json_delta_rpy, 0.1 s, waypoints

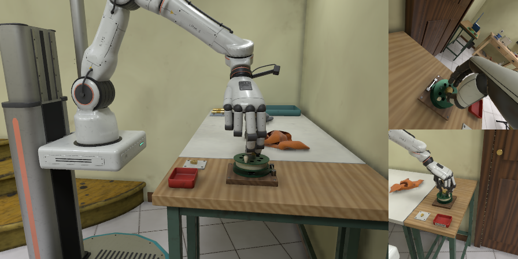R 610 -163 95, 1 0 -100, 11 -99 0, 29, tips 21 41 176, 33 91 178, 9 91 178, -14 57 93, -30 56 85. Base. Camera 564 -910 310, -15 96 -22, 99 15 -2

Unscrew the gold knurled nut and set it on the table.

{"arm": {"position": {"x": -0.1, "y": 1.3, "z": -2.0}, "rotation": {"roll": -0.1, "pitch": 1.1, "yaw": -33.4}, "thumb": {"thumb_x": 0.0, "thumb_y": -0.6, "thumb_z": 0.3}, "index": {"index_x": 1.0, "index_y": -0.8, "index_z": 0.0}, "middle": {"middle_x": 0.0, "middle_y": -0.1, "middle_z": 0.0}, "ring": {"ring_x": 0.0, "ring_y": 0.0, "ring_z": -0.2}, "little": {"little_x": 0.8, "little_y": 0.1, "little_z": -0.7}}, "base": {"forward": 0.3, "left": 0.1, "turn_left": 0.0}}
